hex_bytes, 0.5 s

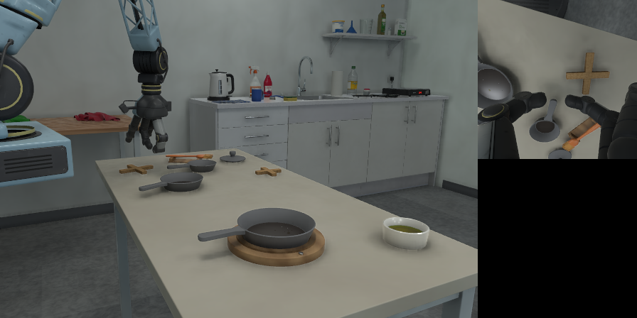R -273 252 1238, -3 100 4, -58 -5 81, 31, tips 0 -31 159, 30 125 157, 0 23 159, -30 124 157. Camera 336, 0 22 98, 100 -1 0

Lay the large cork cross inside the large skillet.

7EABDF9818067FB75FCD680080080080080080080080D801800800800
